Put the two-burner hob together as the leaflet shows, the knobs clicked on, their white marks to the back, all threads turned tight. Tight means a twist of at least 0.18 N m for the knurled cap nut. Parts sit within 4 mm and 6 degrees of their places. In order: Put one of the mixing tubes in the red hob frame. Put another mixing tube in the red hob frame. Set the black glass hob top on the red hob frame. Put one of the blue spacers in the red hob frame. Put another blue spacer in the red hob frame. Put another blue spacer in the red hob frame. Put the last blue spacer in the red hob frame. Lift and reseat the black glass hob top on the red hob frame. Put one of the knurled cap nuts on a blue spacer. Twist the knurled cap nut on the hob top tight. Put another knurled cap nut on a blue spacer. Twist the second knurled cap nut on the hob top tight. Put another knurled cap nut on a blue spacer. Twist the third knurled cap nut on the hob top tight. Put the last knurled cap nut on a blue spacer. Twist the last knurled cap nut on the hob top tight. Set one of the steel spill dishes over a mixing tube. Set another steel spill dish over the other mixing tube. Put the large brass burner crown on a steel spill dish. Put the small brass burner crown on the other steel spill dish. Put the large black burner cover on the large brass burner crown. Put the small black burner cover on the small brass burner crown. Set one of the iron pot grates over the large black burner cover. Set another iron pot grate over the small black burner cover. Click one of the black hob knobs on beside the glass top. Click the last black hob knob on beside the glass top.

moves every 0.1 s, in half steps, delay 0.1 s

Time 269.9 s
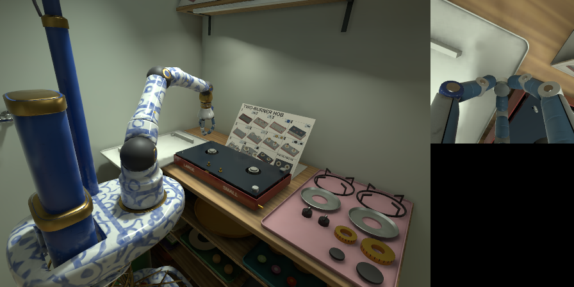C522 R495604538499600508571506430020t500482646i515509645m484509646e447520470

R532476412497468500500
R528484424497472500500
R522498446497482500500
R512512469
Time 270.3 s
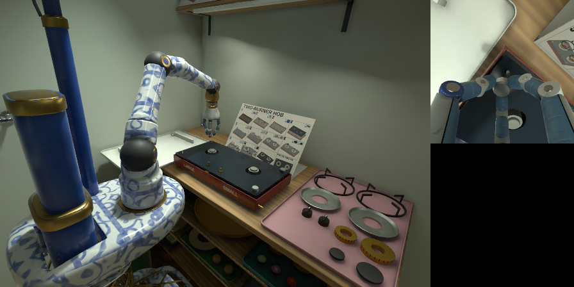C522 R501601522498600508583506445020t500482646i515509645m484509646e450511460

R505512486t500506497i494497497m507495496
R501504496498500499500t500504498i496498499m506495497
R500500500
hold
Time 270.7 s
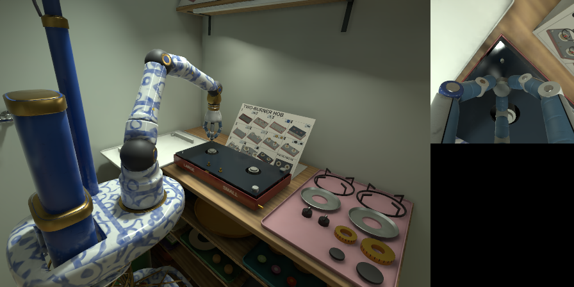C522 R501602520498600507584505445021t500481646i516509646m483509646e450511460

R500500503t500506497i493497497m507495496
R501506513503500502500t500508497i491495496m510493495
R501514526506500505500t500508496i490495495
R503516530508500503500m511493495
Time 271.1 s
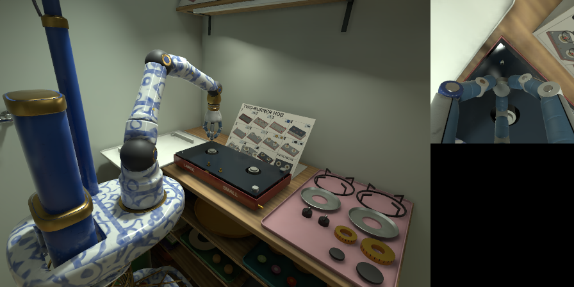C522 R501604523497600508583507445020t500482645i515509646m484509646e451512462

R504514525508500503500t500509496m512493494
R501514516t500508497i492495496m511493495
R501514506m511493494
R499508502
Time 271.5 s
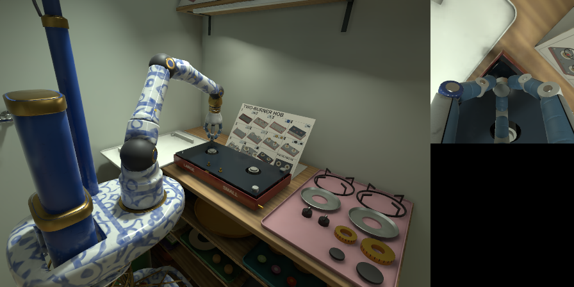C522 R502607527495599512583511446020t500482645i515508646m484509646e453514464

hold
hold
hold
R501500498
R501504498
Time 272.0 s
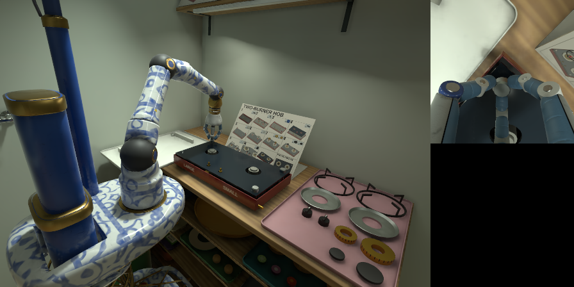C522 R502608527495599512583511446020t500482646i515508646m484509646e453514464

R500506497
R498506499
R500506500
R500508500
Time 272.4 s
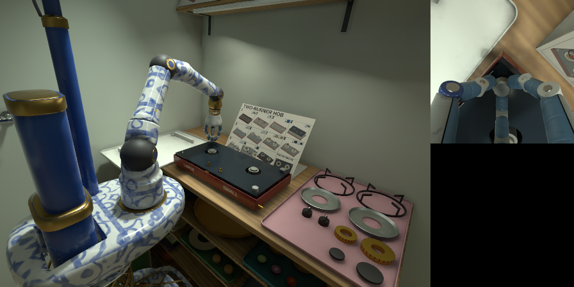C522 R502610527495599512583511446020t500481646i516508646m484509645e453515465

R500508500i490497496m510493495
R500498500t500509496i489496495m510493495
R500498500t500511495i487495494m511492494
hold
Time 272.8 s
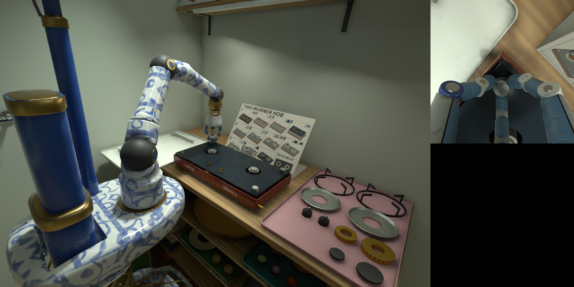C522 R502610527495599512583511446020t500482646i515508646m484508645e453515465

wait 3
Rt500510495i488495494m511492494
R501500498t500505498i494498498m505496498
Rt500499500i500500501m500500501
Ri501501500m499501500
Rt500499500i501501500m499501500
Rt500499499i502501499m498501499
Rt500497500i503502500m497502500
Rt500491500i508505500m493505500
Rm493504501
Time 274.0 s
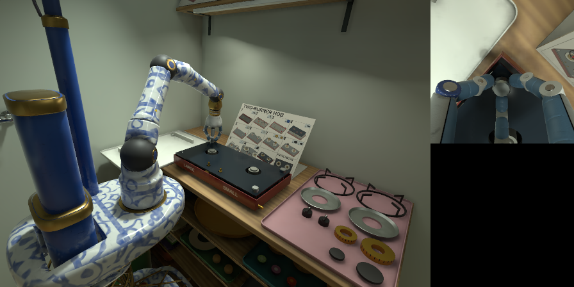C522 R502610527495599512583511446028t500477646i519510646m481510645e453515465

Rt500495501i505504500m495503501
Rm497502501
R500496500498500499500i501501500
R500494500494500498500
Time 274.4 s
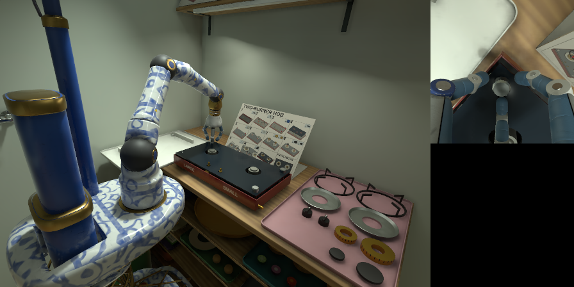C522 R502610527495599512583510446042t500471647i525514646m475514646e453515465

R499494502491500496500
R499496502486500495500
R500498500486500495500
R499498502491500496500
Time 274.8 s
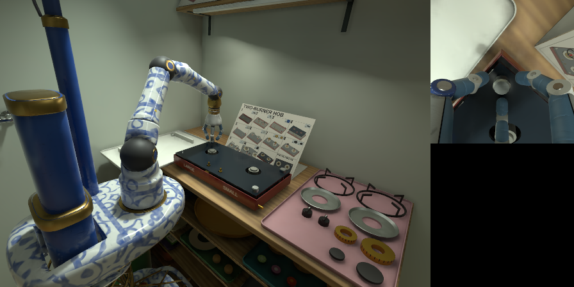C522 R502609527498600504584504445042t500471647i525515647m475514647e451517468

R500498500495500496500
R500500500
hold
hold
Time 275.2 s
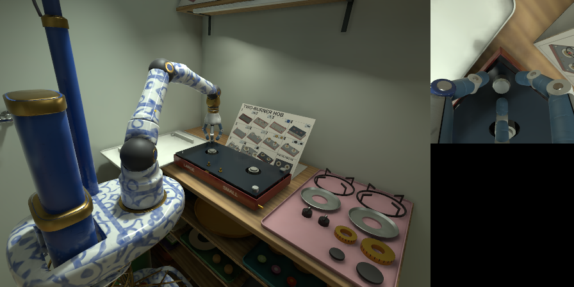C522 R502609527500600501584500445042t500471647i525515647m475514647e451518469

R500502500
R500502500497500500500t500503500i498499500m502499500
R500502500t500509500i493496500m507496500
Rt500513500i490494500m510494500
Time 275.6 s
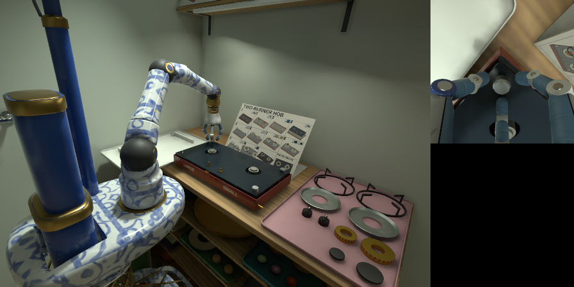C522 R502609527500600499584500445037t500474647i523514647m476513647e451519469

Rt500513500i490494500m511494500
Rt500503500i490494500m510494500
Rt500503497i497498497m503499497
Rt500508494i491495493m508495493
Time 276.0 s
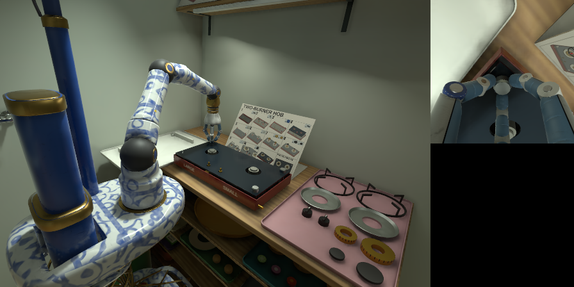C522 R502609527500600500584500445022t500480647i517509647m484509647e451519469

Rt500514492i486492490m514492490
Rt500513494m513493492
Ri487493493
hold
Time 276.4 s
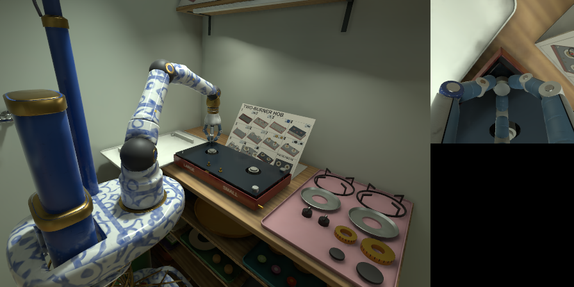C522 R502610527500600500584500445020t500482646i516509645m485509645e451519469

hold
hold
hold
R501500498501508498500m511492494
R501500498501546498500
